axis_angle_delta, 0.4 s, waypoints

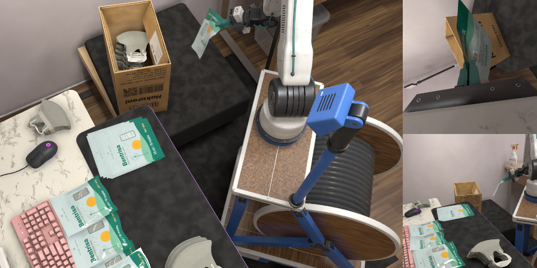R 561 -452 440, 86 5 -51, -50 -3 -86, 2. Camera 366 784 1848, 8 -45 -89, -97 -26 4

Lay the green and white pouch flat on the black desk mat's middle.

position: 5.0 9.6 11.7; rotation: -0.01 -0.05 1.00 11.3; gripper: 0.0
